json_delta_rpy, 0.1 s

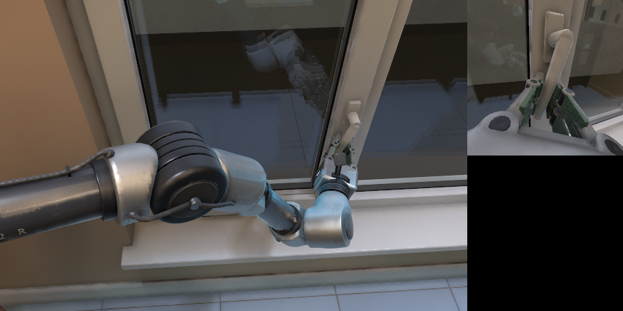R 1074 -384 690, 94 32 -8, 30 -93 -23, 16. Camera 369 -556 1434, 54 37 -75, 56 -83 0

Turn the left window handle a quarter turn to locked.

{"arm": {"position": {"x": 2.4, "y": -4.8, "z": -0.3}, "rotation": {"roll": -2.8, "pitch": -2.2, "yaw": 0.1}, "grip": 0.00}}
